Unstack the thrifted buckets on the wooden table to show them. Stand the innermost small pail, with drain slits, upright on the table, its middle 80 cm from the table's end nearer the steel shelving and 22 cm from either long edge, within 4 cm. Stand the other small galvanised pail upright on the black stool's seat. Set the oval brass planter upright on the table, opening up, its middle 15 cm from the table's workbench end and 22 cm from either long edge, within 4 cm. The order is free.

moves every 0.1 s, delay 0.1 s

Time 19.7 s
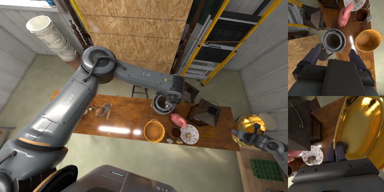C568 R672703259516594531595494468009e631594185 L546663304521597510445521419094e464566304

L476501511501500510500e504489498
L484499507501500506500e501492499
L493498504500500503500
L498500501
hold
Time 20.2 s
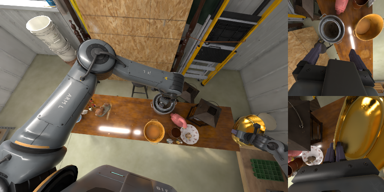C568 R672702259516594531595494468009e631594185 L536663308508599511442514420094e465559304

hold
hold
R501500500 L501501500
R501503500e500504500 L501505500e500504500
R501509500e500510500 L500510500e500510500
R500516500e500515500 L500516500e500516500
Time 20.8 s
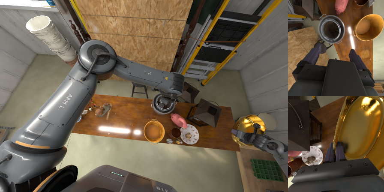C568 R673703259516594531595494468009e631593185 L536663309508599511442514420094e465559303

R500520500e500519501 L500521500e500520500
R501519501e500519501 L500521500e501520500
R501517500e500518500 L500518500e500518500
R501515500e500516499 L501516500e500516500
R501514500e501514499 L501514500e500514500
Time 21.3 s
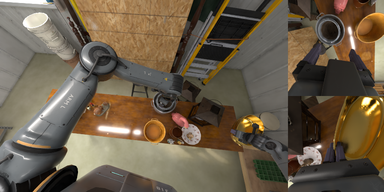C568 R673705259516594531595494468009e630595185 L536665308508599511442514420094e466560303

R501516500e501516500 L500516500e500516500
R501516500e501517500 L500517500e500517500
R501516500e501517499 L500518500e500518500
R501517500e501518500 L501519500e500519500
R501516500e501516499 L500517500e500517500
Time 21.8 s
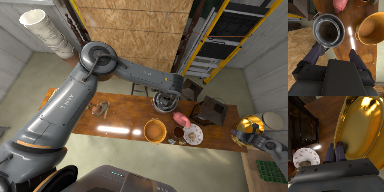C568 R673704259516594531595494468009e630594185 L536665308508599511442514420094e466560303

R501516500e501517499 L500517500e500517500
R501516501e501517499 L500517501e500518500
R500517500e501518500 L500518500e500519500
R501517500e500518500 L500518500e500518500
R501516500e500516500 L501516500e500516500
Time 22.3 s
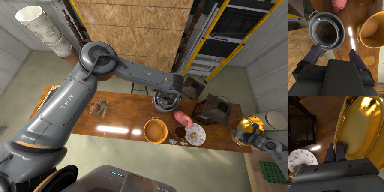C568 R673704259516594531595494468009e630595185 L536665308508599511442514420094e466561303

R501514500e501515500 L501515500e500515500
R501513500e501514499 L501515500e500515500
R501513500e501514499 L500514500e500515500
R501514500e501515499 L500515500e500515500
R501512500e502514498 L500513500e499514500
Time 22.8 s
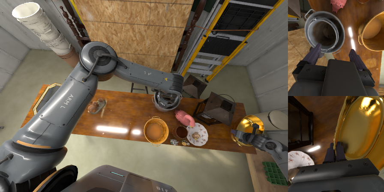C568 R673704259516594531595494468009e630594185 L536665308508599511442514420094e466560303

R500508500e502509498 L500508500e499511500
Re502503499
R501499501
hold
hold
hold
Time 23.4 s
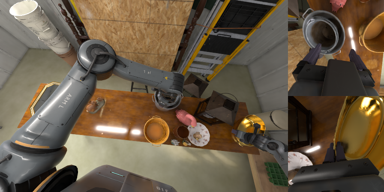C568 R673702259516594531595494468009e631593185 L536663308508599511442514420094e465560304

R502500502500496499500
R503500503500492499500
R503501504500489499500
R504502505501487499500
R505503506501485499500
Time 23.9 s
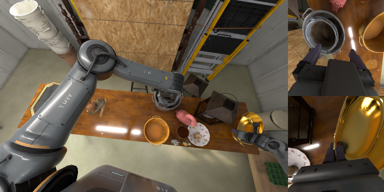C568 R673703260511594533598495482009e631595187 L536663308508599511442514420094e465560304

R506503506500484499500
R505508506500485499500
R504513505500488499500
R502517503501493498500
R502518501501498498500
